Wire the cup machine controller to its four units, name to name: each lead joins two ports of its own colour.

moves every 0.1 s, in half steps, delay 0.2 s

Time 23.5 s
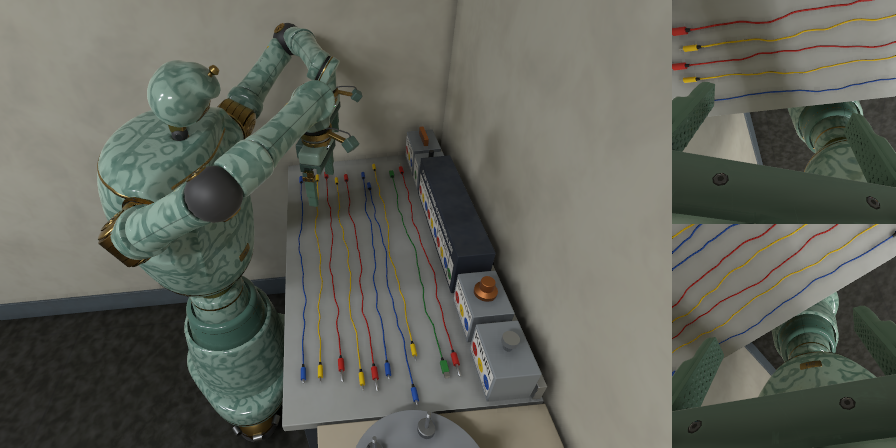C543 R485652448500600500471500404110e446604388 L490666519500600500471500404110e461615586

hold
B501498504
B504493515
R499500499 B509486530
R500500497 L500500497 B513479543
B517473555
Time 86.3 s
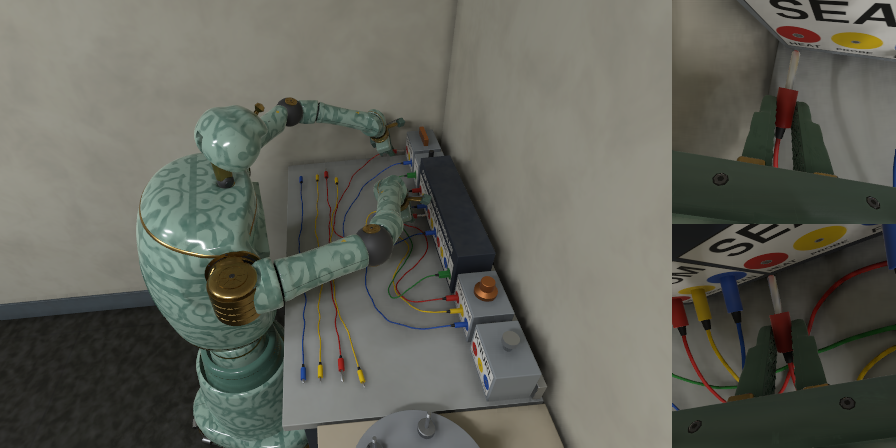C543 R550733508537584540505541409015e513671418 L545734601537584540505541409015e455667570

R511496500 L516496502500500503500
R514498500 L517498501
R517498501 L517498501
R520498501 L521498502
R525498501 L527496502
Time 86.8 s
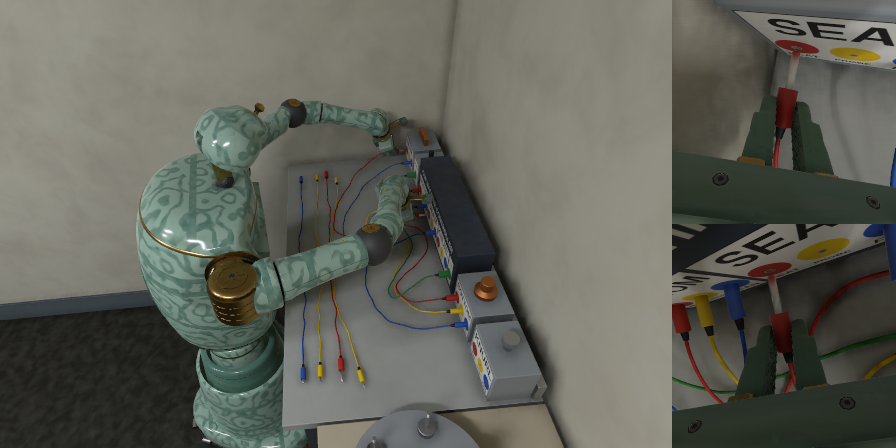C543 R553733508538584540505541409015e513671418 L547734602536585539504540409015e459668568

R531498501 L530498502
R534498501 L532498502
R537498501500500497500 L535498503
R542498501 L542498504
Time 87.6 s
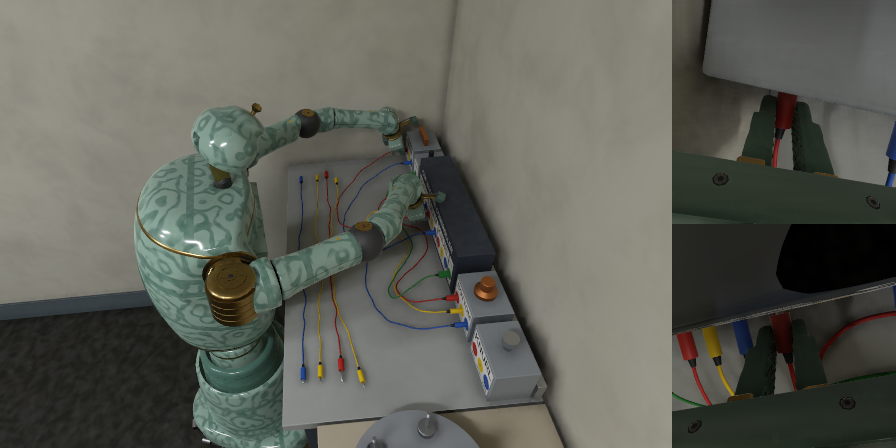C543 R560733508535585540505540409015e509674424 L555734602533586539504540409015e470672558

R500498500
L504496499
hold
hold
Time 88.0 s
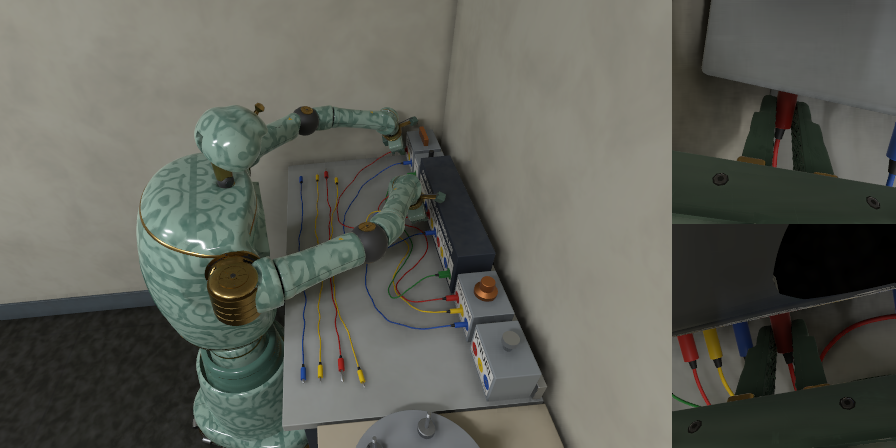C543 R560733508537584540506541409015e510673422 L555734602534585540505541409015e468671560

L500498500500500500500
hold
hold
hold
R501498499500500497512 L499498499500500500510
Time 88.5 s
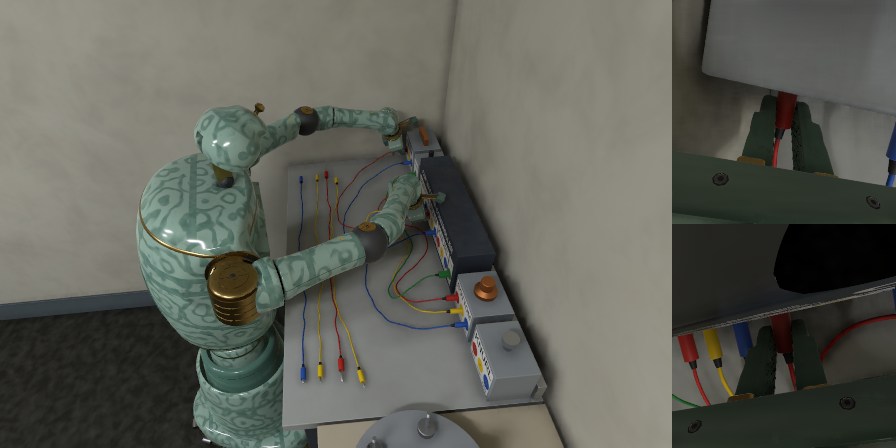C543 R560733508537584540506541409015e510673422 L555734602534585540505541409015e468671560

L499498499500500500508
R501500499
hold
R497498500
R490480490500504500500 L493484493499498496500
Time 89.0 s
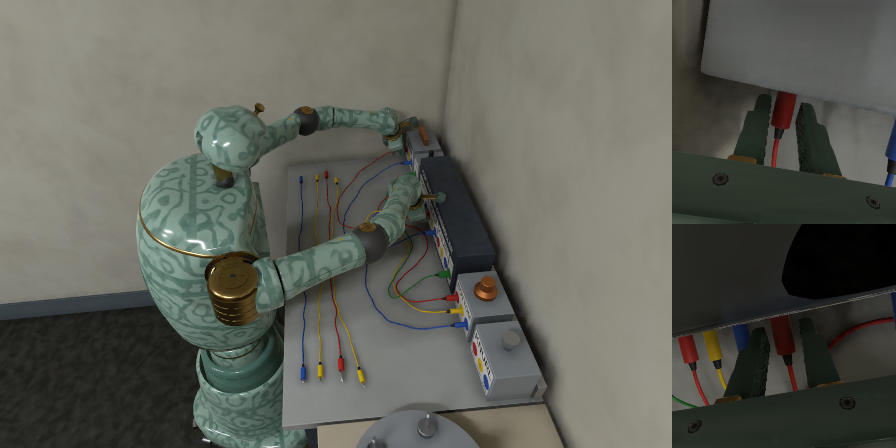C543 R561733508537584540506541409027e510673422 L555734602534585540505541409023e468671560

R481460474499510501500 L484466483499494493500
R464454441496524504500 L470456476496482493500
R452462408493542510500 L461460473493466493500
R450482382491550511500 L454476472492458491500
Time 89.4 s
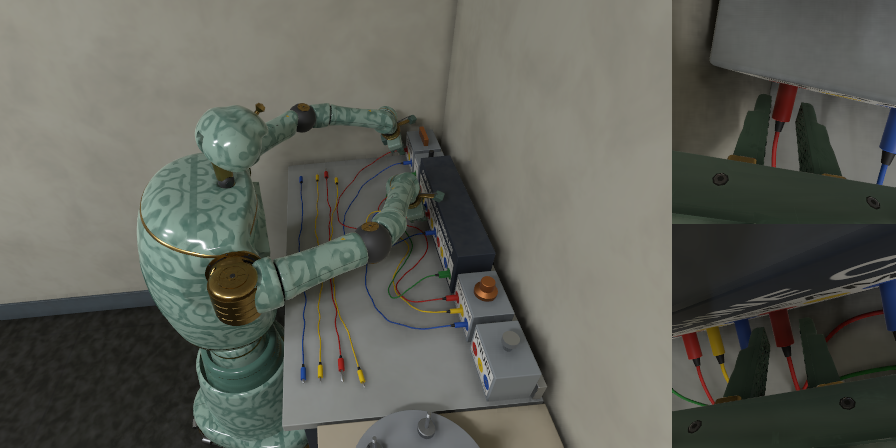C543 R559729506539584538503540409027e513669418 L553731601535584540508540409023e464668563

R452500373491552511500 L447492473492456491500
R449510370490554512500 L441500476490456490500
R448510368490554512500 L439506475490456490500
R446510370490554512500 L436510475492454491500e470488515
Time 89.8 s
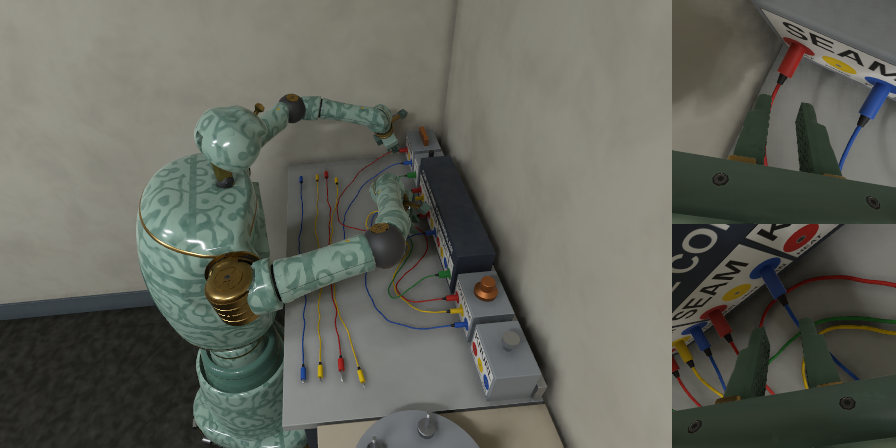C543 R549725483543588520470535411027e518657403 L544725595529584545535534413023e457663569

R446512370490554512500 L436510473490454493500e476490512
R446512370490554512500 L436510473489456491500e471492513
R445510368490554512500 L436512473490456490500
R443508369488554514500 L437510474492454491500
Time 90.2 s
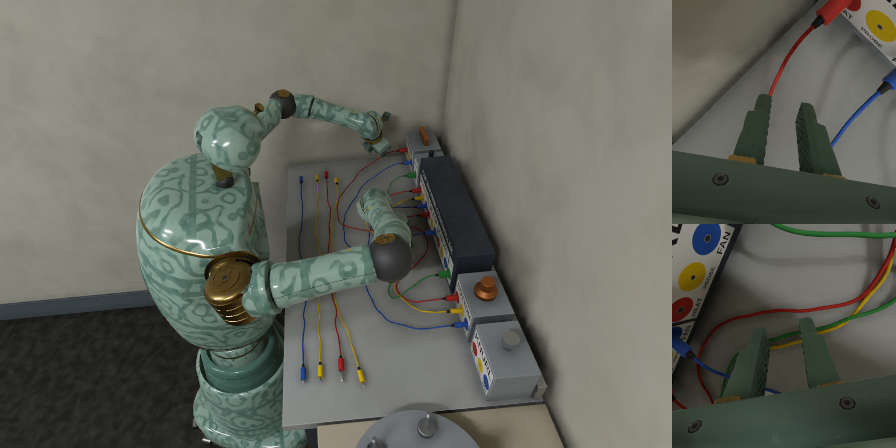C543 R536728452538593496432525431027e519651385 L529727589519586548567524430023e448660573

R443510369488554514500 L436510473490454493500
R445510371490554512500e488512418 L436510473490456493500
R443510372490552512500 L436512473492456491500
R440510372490552512500 L436512473490454490500
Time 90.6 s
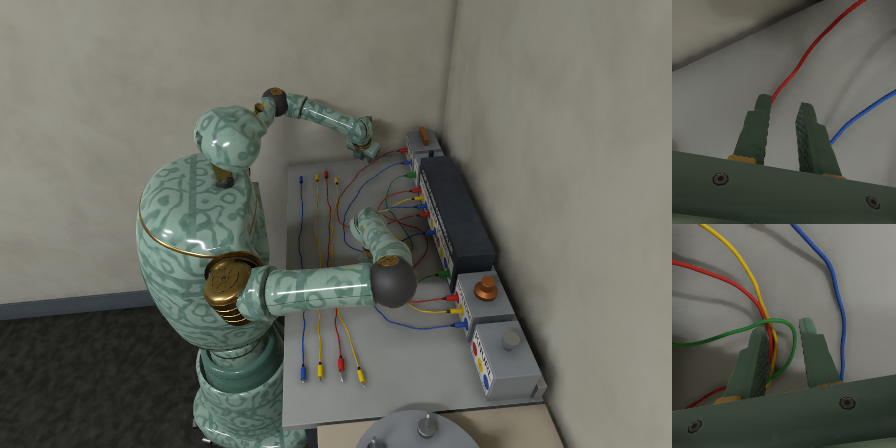C543 R526730428526594479411515458027e518651373 L517729584511587547586515451023e444660575

R440510372490554512500 L437510471490454490500
R440508372488552511500 L437510471492456491500
R442508376488548511500 L434512471490458493500
R452506397493534510500 L439510473492466494500
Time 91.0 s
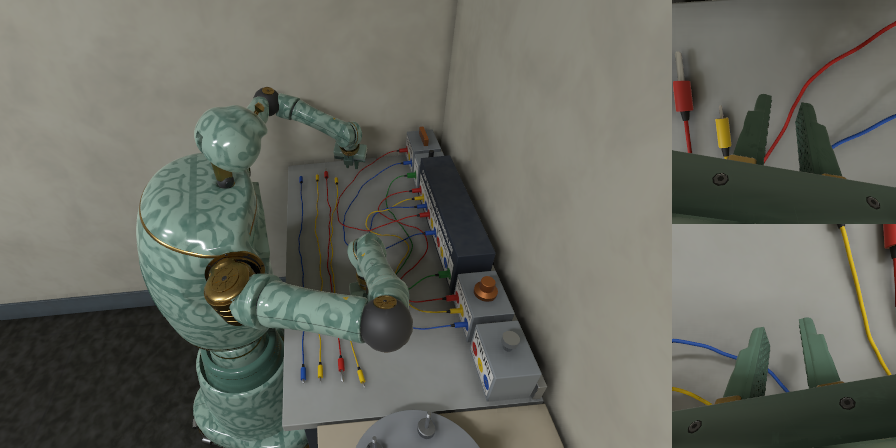C543 R514732400507594467400506494027e513654352 L504732578503590544598506481023e437660577

R464504424497518506500 L448508477496478496500
R479502457 L468504486499490499500
L489502494
R500500497
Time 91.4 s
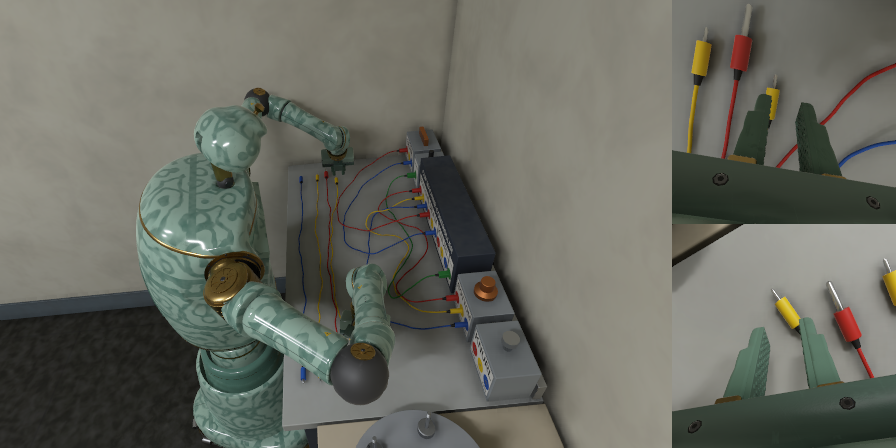C543 R504733379493593463402500519027e501656332 L491734572498592539600500506023e429662579

hold
R499500499
hold
R499508501500500500506 L499508501
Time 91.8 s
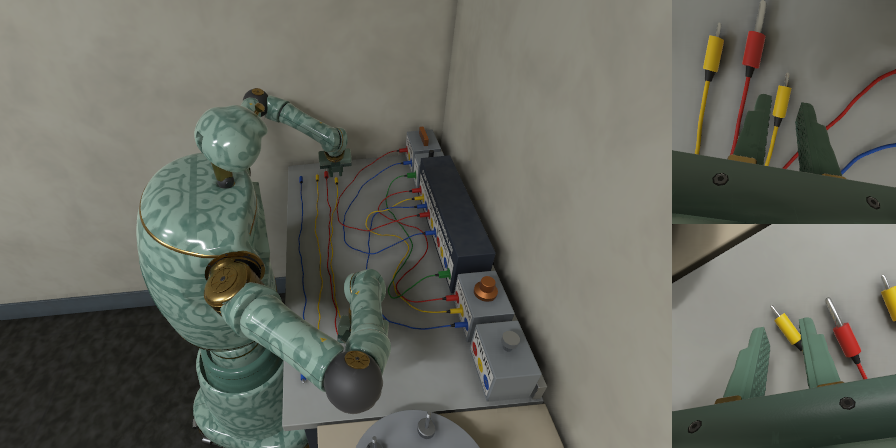C543 R503734377492592462402500520027e499656331 L490734572497592539600500507023e428662579

R498530504 L500530503e511504498
R497544506 L500544503e514506498
R497538503 L499540501
R499524501 L497524500
